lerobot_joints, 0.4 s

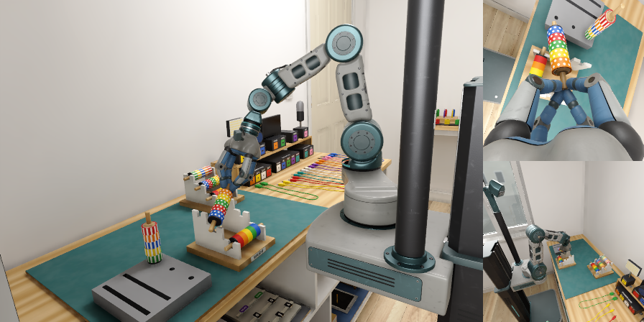R joints 61 -80 3 125 -29 32 62, 433 106 977, 12 47 -87, 92 -38 -8, 3, tips 0 -14 155, 19 0 157, 0 8 153, -8 0 153. Torso joints 576. Base. Camera -181 799 1294, 61 -75 -26, -78 -62 -7
{"j1.pos": 61.0, "j2.pos": -79.7, "j3.pos": 2.9, "j4.pos": 125.2, "j5.pos": -29.0, "j6.pos": 31.7, "j7.pos": 62.1, "grip.pos": 2, "thumb_x.pos": 0.0, "thumb_y.pos": -14.0, "thumb_z.pos": 155.5, "index_x.pos": 18.5, "index_y.pos": 0.0, "index_z.pos": 157.0, "middle_x.pos": 0.0, "middle_y.pos": 8.2, "middle_z.pos": 153.3, "ring_x.pos": -8.4, "ring_y.pos": 0.0, "ring_z.pos": 153.2, "t1.pos": 575.6, "forward.pos": 0.0, "left.pos": 0.0, "turn_left.pos": 0.0}

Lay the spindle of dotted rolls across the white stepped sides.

{"j1.pos": 70.0, "j2.pos": -69.7, "j3.pos": 12.2, "j4.pos": 124.8, "j5.pos": -45.6, "j6.pos": 29.4, "j7.pos": 63.8, "grip.pos": 0, "thumb_x.pos": 0.0, "thumb_y.pos": 9.4, "thumb_z.pos": 141.0, "index_x.pos": -22.5, "index_y.pos": 2.0, "index_z.pos": 125.0, "middle_x.pos": 0.0, "middle_y.pos": -22.7, "middle_z.pos": 127.0, "ring_x.pos": 22.5, "ring_y.pos": 0.0, "ring_z.pos": 127.9, "t1.pos": 576.3, "forward.pos": -0.1, "left.pos": 0.0, "turn_left.pos": 0.0}
